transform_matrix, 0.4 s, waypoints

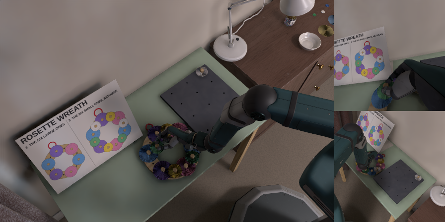R 572 387 889, 19 79 -58, 97 -23 0, 3, tips 15 35 124, 16 61 125, 7 44 63. Base. Camera 117 671 2132, 40 -28 -87, -59 -81 -1
matrix: 0.131 0.973 0.192 0.572 0.562 -0.232 0.794 0.387 0.816 0.004 -0.577 0.889; gripper: 0.003; thumb: 0.015 0.035 0.124; index: 0.016 0.061 0.125; middle: 0.007 0.044 0.063
base: 0.000 0.000 0.000

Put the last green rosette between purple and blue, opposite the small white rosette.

matrix: 0.089 0.987 0.131 0.544 0.572 -0.158 0.805 0.430 0.815 0.004 -0.579 0.867; gripper: 0.000; thumb: 0.016 0.046 0.121; index: 0.017 0.051 0.122
